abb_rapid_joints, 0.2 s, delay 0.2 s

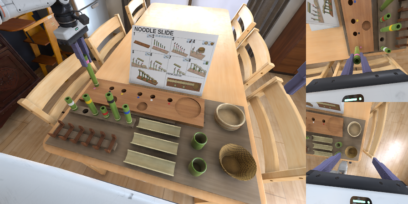R joints 128 56 -103 104 115 -103 48, 409 -285 1073, 0 0 -100, 0 -100 0, 128. L joints 101 41 -116 45 109 -83 -90, 591 451 893, 0 0 -100, -100 1 0, 24. Torso joints 317. Base. Head 14 52. Camera 143 18 1279, 60 15 -79, 24 -97 0
T_ROB_R: MoveAbsJ [128.4,56.2,-103.4,103.7,115.0,-103.2,47.9], vmax, fine, tool0;
T_ROB_R: g_MoveTo 128.0;
T_ROB_L: MoveAbsJ [101.3,41.5,-116.2,44.9,109.1,-83.0,-90.2], vmax, fine, tool0;
T_ROB_L: g_MoveTo 24.2;
Set_torso [317.2];
Set_base [0.0,0.0,0.0];
Set_head [14.1,52.0];

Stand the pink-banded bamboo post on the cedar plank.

T_ROB_L: MoveAbsJ [100.6,41.4,-116.0,44.6,109.1,-82.6,-90.4], vmax, fine, tool0;
T_ROB_L: g_MoveTo 50.2;
Set_base [-0.2,0.0,0.0];
Set_head [14.2,51.8];
